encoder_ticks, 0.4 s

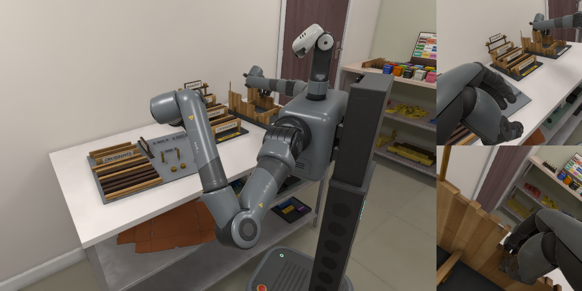R joints 55 61 -47 37 36 -80 95, 596 -723 99, 8 -11 -99, -23 -97 9, 5, tips 17 36 123, 24 58 125, 6 57 125, -13 57 121. L joints -7 62 57 132 131 -98 10, 324 293 319, -18 -42 -89, -72 67 -17, 29, tips 17 -24 123, 26 -70 125, 6 -70 124, -15 -70 121. Torso joints 577. Base. Camera -205 938 728, 51 -72 -48, -82 -57 -3
2670,2744,1517,2473,2458,1138,3132,5,17,36,123,24,58,125,6,57,125,-13,57,121,1971,2757,2692,3551,3538,938,2164,29,17,-24,123,26,-70,125,6,-70,124,-15,-70,121,577,0,0,2048

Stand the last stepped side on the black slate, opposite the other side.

2669,2736,1513,2460,2457,1149,3134,0,22,72,104,22,36,114,6,46,119,-13,53,119,1972,2758,2690,3551,3537,939,2165,29,17,-24,123,25,-69,125,6,-70,124,-14,-71,121,577,0,0,2048
